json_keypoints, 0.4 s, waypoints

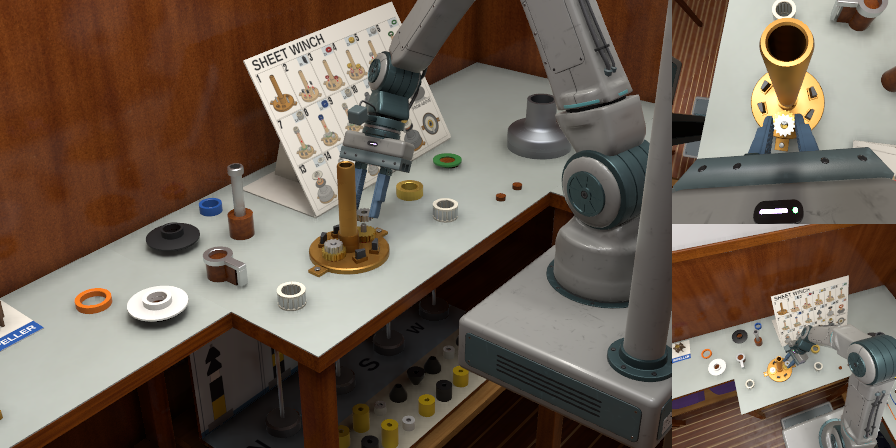R 444 98 65, -10 49 -87, 98 21 1, 28. Base. Camera -462 1132 806, 60 -64 -49, -74 -67 -4
{"arm": {"points": [455.9, 39.3, 169.2, 420.9, 93.1, 65.0, 467.9, 103.4, 65.6]}, "base": [0.0, 0.0, 0.000]}

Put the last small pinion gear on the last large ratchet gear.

{"arm": {"points": [454.7, 41.7, 165.4, 424.2, 96.5, 61.2, 462.3, 104.8, 61.7]}}
